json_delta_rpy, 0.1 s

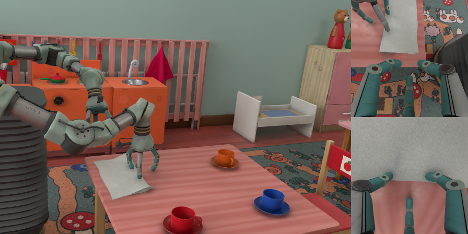R 614 -187 476, 5 0 -100, 46 89 2, 78, tips 0 -48 147, 41 23 146, -40 23 146. L 496 21 558, 0 -59 -81, -87 -40 30, 40, tips 0 28 146, 24 -14 146, -24 -14 147. Camera 160 -1449 1128, 40 87 -31, 92 -39 8

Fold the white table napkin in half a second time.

{"right": {"position": {"x": -1.4, "y": -0.5, "z": 0.0}, "grip": 0.30, "thumb": {"thumb_x": 0.0, "thumb_y": 4.3, "thumb_z": -0.9}, "index": {"index_x": -4.6, "index_y": -2.2, "index_z": -1.9}, "middle": {"middle_x": 4.6, "middle_y": -3.1, "middle_z": -1.1}}}
